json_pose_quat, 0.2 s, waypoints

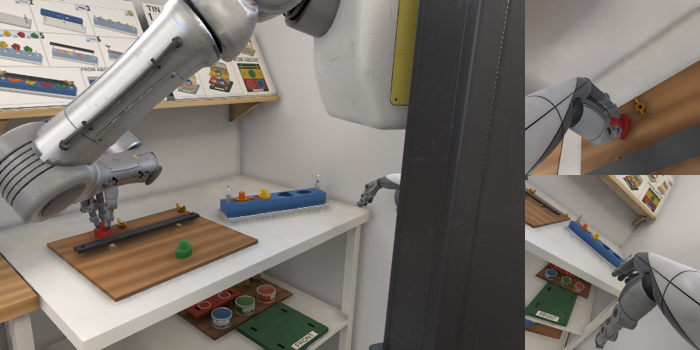R 357 -159 62, 31 12 -94, 88 33 33, 104, tips 9 -10 133, 25 112 135, 7 113 135, -11 113 131. L 515 503 46, 0 0 -100, -82 -57 0, 9, tips 17 -38 134, 25 -63 135, 6 -62 135, -11 -44 68. Base. Camera -485 400 415, 93 -27 -25, -28 -96 2
{"right": {"position": [0.357, -0.159, 0.062], "rotation": [0.097, 0.564, 0.808, 0.140], "gripper": 0.104, "thumb": [0.009, -0.010, 0.133], "index": [0.025, 0.112, 0.135], "middle": [0.007, 0.113, 0.135], "ring": [-0.011, 0.113, 0.131]}, "left": {"position": [0.515, 0.503, 0.046], "rotation": [0.001, -0.886, 0.463, -0.002], "gripper": 0.009, "thumb": [0.017, -0.038, 0.134], "index": [0.025, -0.063, 0.135], "middle": [0.006, -0.062, 0.135], "ring": [-0.011, -0.044, 0.068]}, "base": [0.000, 0.000, 0.000]}

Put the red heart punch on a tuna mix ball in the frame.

{"right": {"rotation": [0.098, 0.564, 0.808, 0.140]}, "left": {"position": [0.516, 0.487, 0.073], "rotation": [0.002, -0.874, 0.486, 0.000], "gripper": 0.000, "thumb": [0.018, -0.057, 0.127], "index": [0.023, -0.052, 0.131], "middle": [0.006, -0.053, 0.130], "ring": [-0.011, -0.044, 0.066]}}
